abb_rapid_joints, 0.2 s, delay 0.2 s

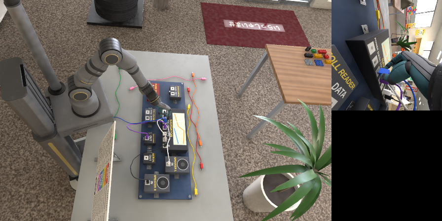R joints 9 31 -2 126 69 -39 -79, 437 -195 82, -20 -58 -79, 93 -35 2, 4, tips 10 28 103, 13 52 105, 6 38 53. Torso joints 580. Base. Camera 89 -705 1184, 29 44 -85, 91 -40 11
MoveAbsJ [8.9,31.2,-1.7,125.6,68.6,-39.0,-78.8], vmax, fine, tool0;
g_MoveTo 3.9;
Set_thumb [10.2,28.3,103.1];
Set_index [13.0,51.9,105.1];
Set_middle [5.8,37.6,52.9];
Set_torso [580.4];
Set_base [0.0,0.0,0.0];

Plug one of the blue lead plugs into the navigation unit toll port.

MoveAbsJ [9.1,32.9,-1.7,125.5,67.3,-39.0,-77.1], vmax, fine, tool0;
g_MoveTo 0.0;
Set_thumb [16.2,57.3,89.1];
Set_index [20.0,19.9,87.2];
Set_torso [579.6];
Set_base [-0.1,-0.2,0.0];
